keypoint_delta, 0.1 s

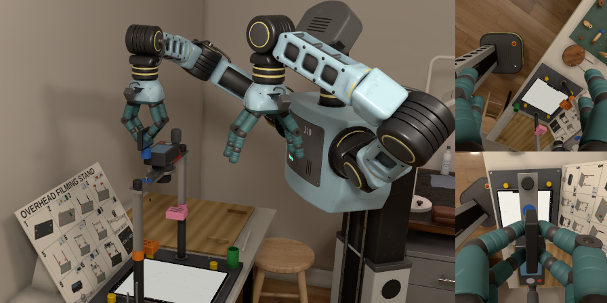R -181 354 1263, 0 100 1, -96 -1 29, 5, tips 19 -10 129, 19 11 130, -19 11 130, -19 -10 129. L 81 309 1012, 0 100 0, -96 0 -29, 112, tips 19 66 131, 19 -66 131, -19 -66 131, -19 66 131. Base. Camera 820, 1 29 96, 100 -4 0

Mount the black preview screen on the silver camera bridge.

R504522494495499500504499496t500536472i500451445m500452446r500548448 L500500501 B500500500
